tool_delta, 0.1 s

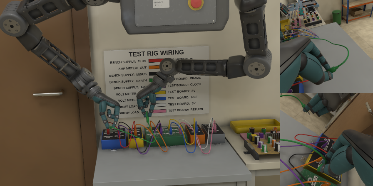R 11 468 1594, 1 100 2, -100 1 -1, 0, tips 15 36 125, 16 54 126, 6 44 68, -10 42 60. L -134 471 1467, 2 91 -41, -100 0 -4, 0, tips 15 -36 124, 17 -57 125, 6 -45 64, -10 -42 56. Base. Camera 610, -1 23 97, 100 4 0

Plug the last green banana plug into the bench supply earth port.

R494492528499503500500t501507498i501493498m500500499r500500500 L509482504500509500500t501490496i501510496m500500500r500500500 B500500500
